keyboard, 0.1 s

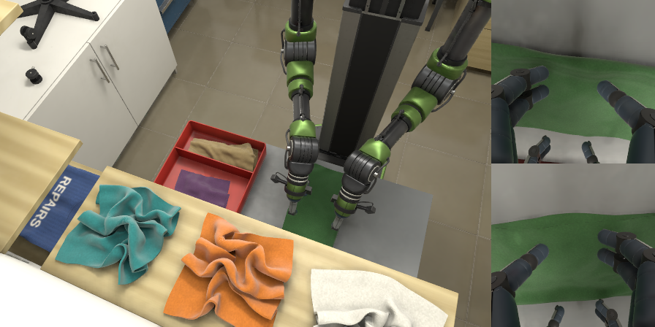R 87 1135 473, 9 100 1, 38 -5 92, 54, tips 0 -36 146, 12 35 146, -12 35 147. L 208 1134 424, -6 100 7, -38 4 -92, 53, tips 0 36 145, 12 -34 146, -12 -34 146. Base. Camera 1183, -7 88 48, 100 8 0

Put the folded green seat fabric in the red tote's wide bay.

R> d1 f3 s1 L> a1 f3
